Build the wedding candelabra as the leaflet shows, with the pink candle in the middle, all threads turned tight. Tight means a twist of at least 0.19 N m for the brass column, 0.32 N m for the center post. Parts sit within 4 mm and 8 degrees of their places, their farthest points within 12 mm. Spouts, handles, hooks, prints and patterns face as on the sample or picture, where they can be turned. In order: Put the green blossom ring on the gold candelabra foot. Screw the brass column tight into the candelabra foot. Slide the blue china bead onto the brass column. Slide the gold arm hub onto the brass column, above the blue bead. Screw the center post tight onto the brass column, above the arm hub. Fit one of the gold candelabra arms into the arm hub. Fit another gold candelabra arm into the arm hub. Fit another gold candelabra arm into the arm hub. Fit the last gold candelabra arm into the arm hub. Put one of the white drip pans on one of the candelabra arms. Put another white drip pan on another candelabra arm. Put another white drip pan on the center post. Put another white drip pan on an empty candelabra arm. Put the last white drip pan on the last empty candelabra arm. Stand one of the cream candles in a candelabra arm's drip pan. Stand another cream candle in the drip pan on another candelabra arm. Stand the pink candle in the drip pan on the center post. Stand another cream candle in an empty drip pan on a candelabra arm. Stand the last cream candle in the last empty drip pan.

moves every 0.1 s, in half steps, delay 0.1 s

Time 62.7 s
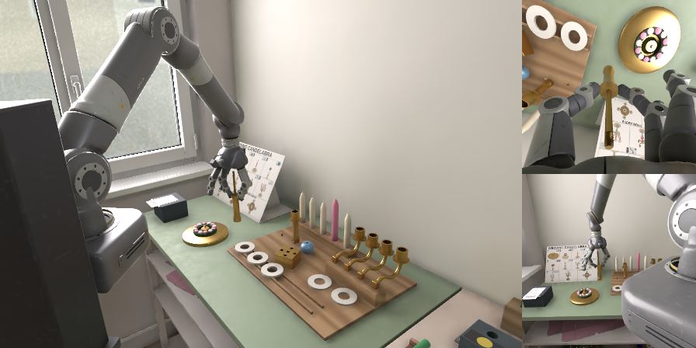C519 R466617542500600501418500558026t500474675i530595676m500523678r470594676e435486472

R402488515498440501500
R402492515498442501500
R411502516501448502500
R430514510501458502500
R463522506500478500500
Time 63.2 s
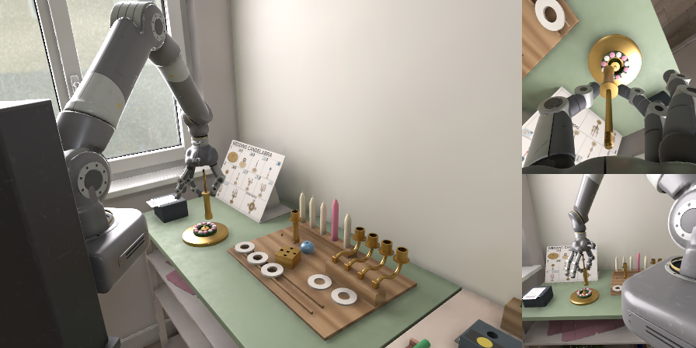C519 R440616546500600501400500507026t500474675i530595676m500523678r470594676e427482472

R489524502498492501500e495512515
hold
hold
R502496499
hold
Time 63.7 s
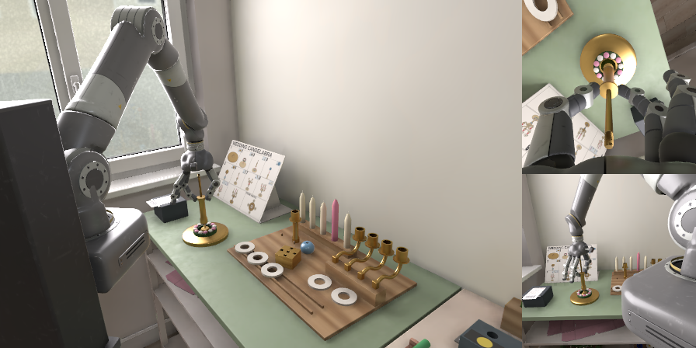C519 R437620546500600500400500500026t500474675i530595676m500523678r470594676e426484474

R500502500
R502510499
R502516499
R502516499
R500510500
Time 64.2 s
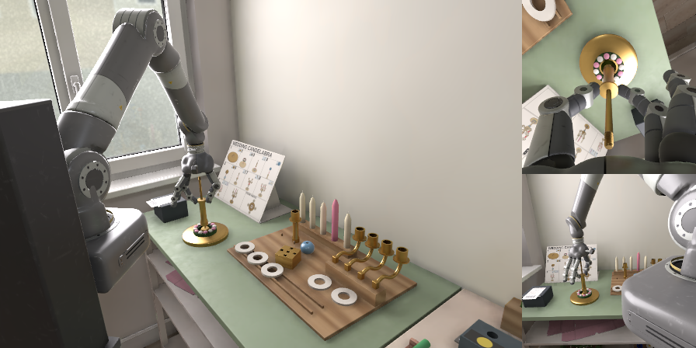C519 R438623546499600500400499500026t500474675i530595676m500523678r470594676e427485475

R500508500
R500506500
hold
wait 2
R500500500i500499500m500473489
R500500500500508500500t500516494m500475491
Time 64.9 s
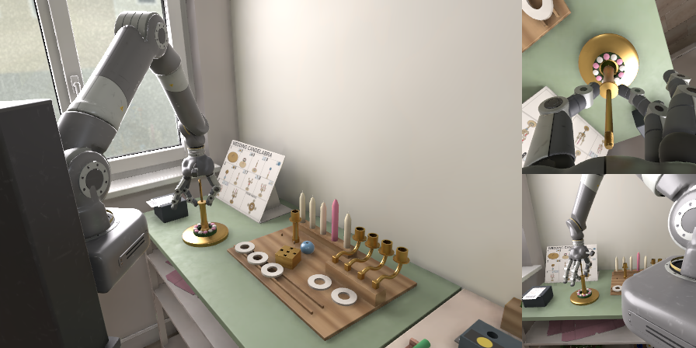C519 R438625546500600500400500500026t500474675i530595676m500523678r470594676e427487476

R500500500500546500500t500515495m500477492
R500500500500586500500m500478492
R500500500499604498500t500514495m500479492
R500500500499608498500t500513496m500479493
R502500499500608500500m500480493
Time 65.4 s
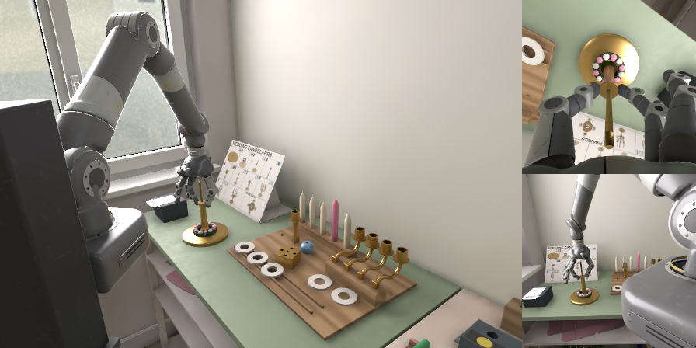C519 R438625546500600500421500561026t500474675i530594676m500524678r470594676e421486478

R502500499500606500500
R502500499500606500500
R502500499499606498500
R502500499499606498500t500512496e451510513
R502500499500608500500
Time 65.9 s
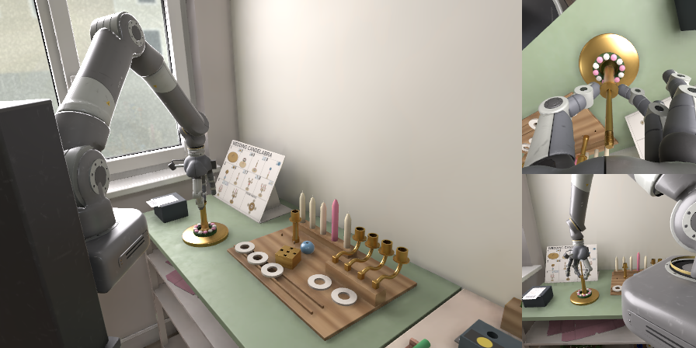C519 R438625547500600500512500599027t500474675i530594676m500524678r470594676e411487481

R502500499500606500500
R502500499500606500500
R500500497499606498500
R500500497500606500500
R502500499500606500500
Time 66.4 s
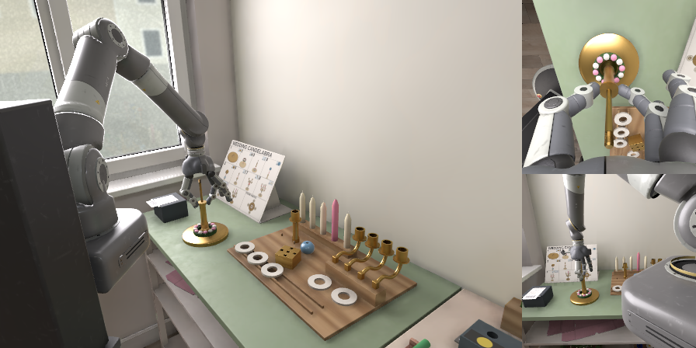C519 R438625547500600500591500541027t500474675i530594676m500524678r470594676e398490483

R500500497500606500500e449526515
R500500497500606500500
R500500497500606500500
R500500497500608500500
R500500497500608500500
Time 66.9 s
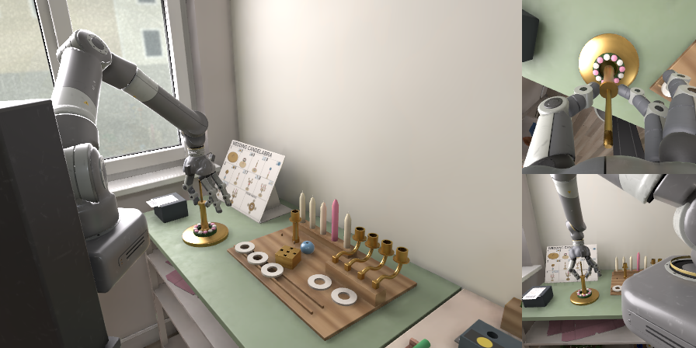C519 R438625547500600501582500443027t500473676i530594676m500523678r470594676e386497487

R500500500500606500500m500482494
R500500500500606500500
R500500500500606500500
R502502499500606500500
R502500499500606500500
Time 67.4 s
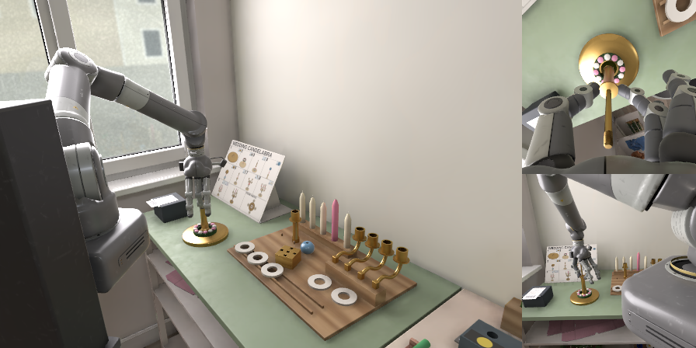C519 R438625546500600500494500400027t500473676i530594676m500523678r470594676e374507489

R502500499500606500500
R502502499500606500500
R502500499500600500500
R502500499500562500500
R502500499500520500500
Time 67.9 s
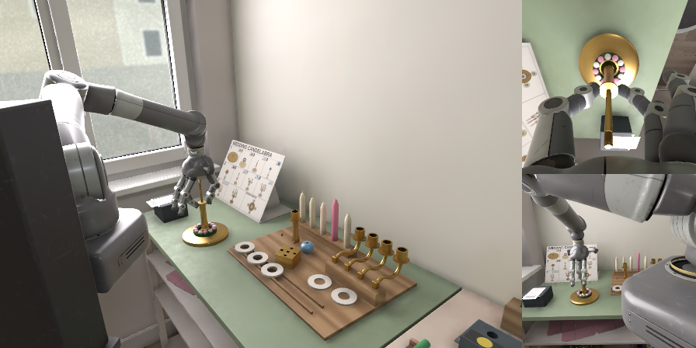C519 R437625546500600500415500448027t500473676i530594676m500524678r470594676e364519491

hold
hold
R502502499500502500500t500507498m500490497
R502502499500504500500t500499500m500499500
R502502499500500500500t500498500m500501500
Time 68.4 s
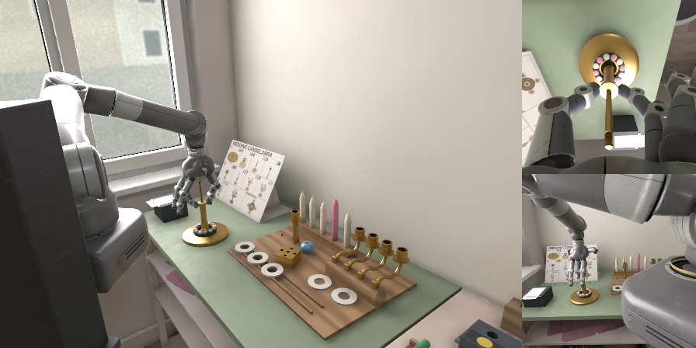C519 R438625546500600500412500452027t500473676i530594676m500524678r470594676e364521492

R502502499499488498500t500497500m500502500e497504500
R500502500500450500500t500496500m500503500
R498500501500412500500t500495500i500509496m500506500r500509496
R500498500500394500500t500497500i500516491m500505500r500519490
R500498500500392500500i500517490m500503500r500520488
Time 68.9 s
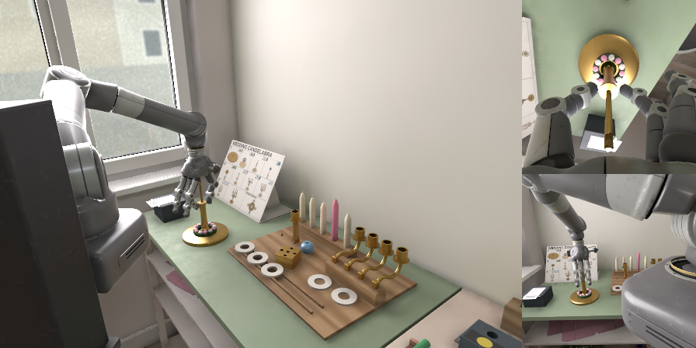C519 R438625546500600500443500418038t500468676i530599674m500530678r470600674e366517491

R500498500500392500500i500516490r500516489
R500498500500392500500i500511492r500512490
R500498500500390500500i500510493r500509493
R500498500501392502500i500507494
R500498500500394500500i500505496r500503498
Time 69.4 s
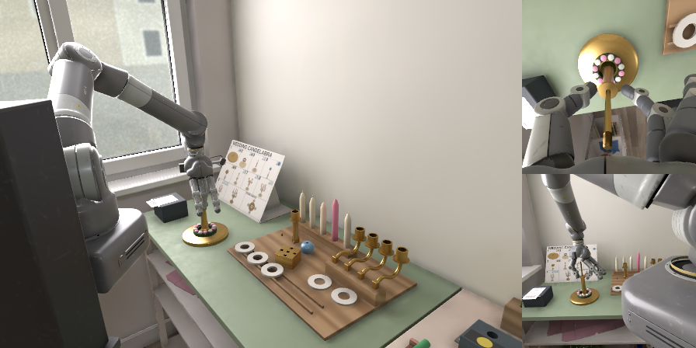C519 R438625546500600500543500410040t500467676i530622659m500531678r470623658e377504489

R500498500500392500500
R498498501500392500500i500504496e542472490
R500498500500394500500i500503497
R500498500498392501500
R502498499498392501500i500504497
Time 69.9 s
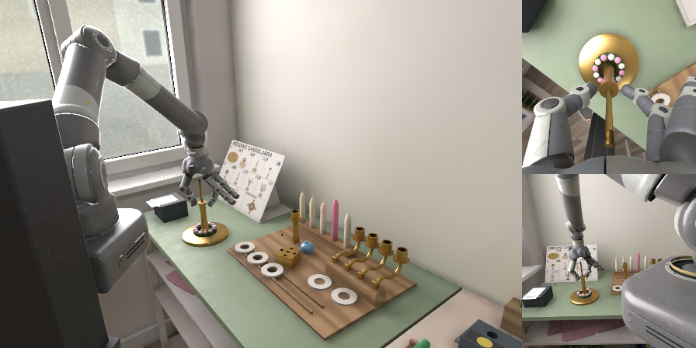C519 R438625546500600500600500492040t500467676i530622659m500531678r470625657e389494486

R500498500500392500500
R500498500500392500500i500502498
R500498500500394500500
R500500500500394500500
R500500500500392500500
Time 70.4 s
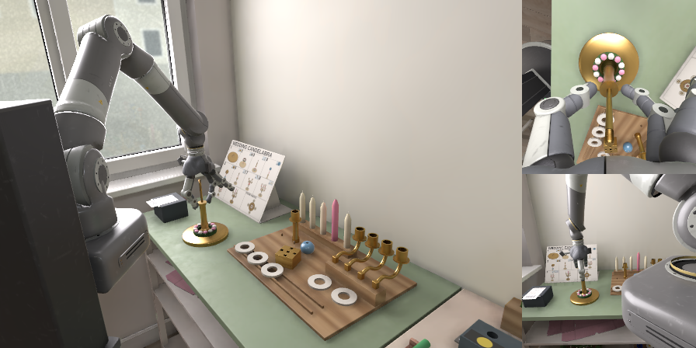C519 R438625547501600500558499582040t500467676i530625656m500531678r470625657e402489482

R499498498498392501500e539492490
R502498499498392501500
R500498500500392500500
R500498500500392500500
R500500500500394500500
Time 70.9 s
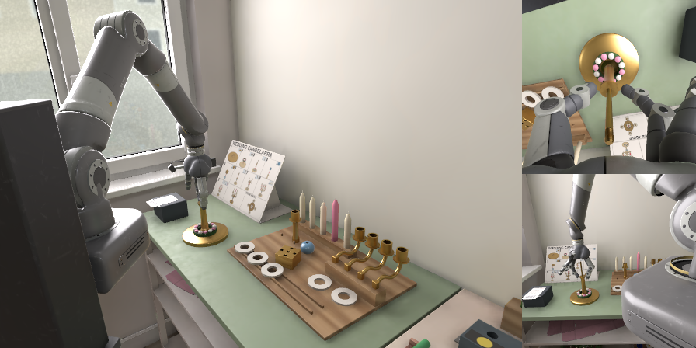C519 R438624546500600500458500591040t500467676i530625656m500531678r470625657e414486479

R500500500500394500500
R502498499498392501500t500504500m500495500
R502498499498392501500t500505500m500494500
R500500500500400500500t500505500m500494500e529502494
R498500501500442500500t500505500m500494499
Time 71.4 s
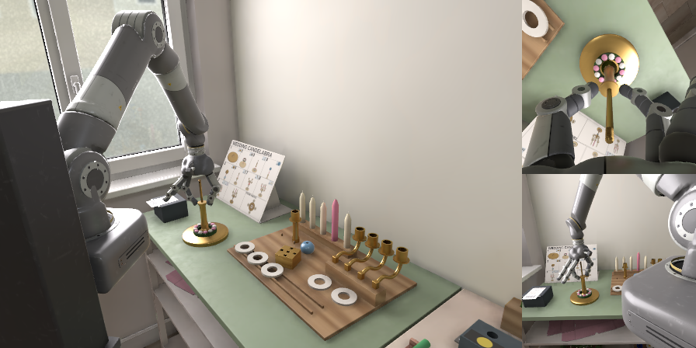C519 R438624546500600500401500510033t500471676i530625656m500527679r470625657e425486476

R498500501500494500500t500505500m500499499
R500500500500548500500t500502499i500499501m500495498
R500500500500590500500t500507498i500494505m500488496r500497503
R500500500500606500500t500510496i500493506m500480493r500493506
R500500500500608500500t500512496i500493506m500480493r500491508
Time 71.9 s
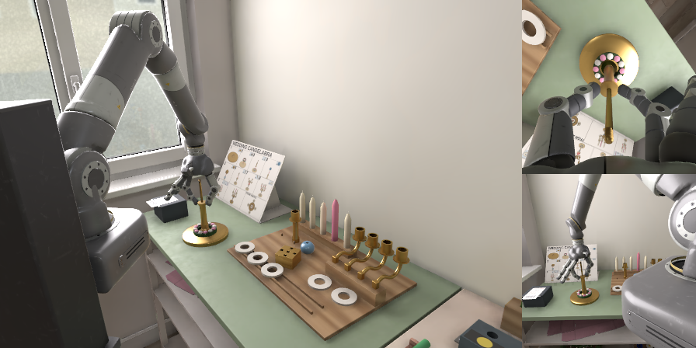C519 R438624546500600500408500539028t500473676i530622659m500524678r470623658e424486477

R502500499500608500500i500492506r500492506
R502500499500608500500i500492506r500492506
R502500499500608500500i500492506r500494505
R502500499500608500500i500492505e454504511
R502500499500608500500i500492505r500499500
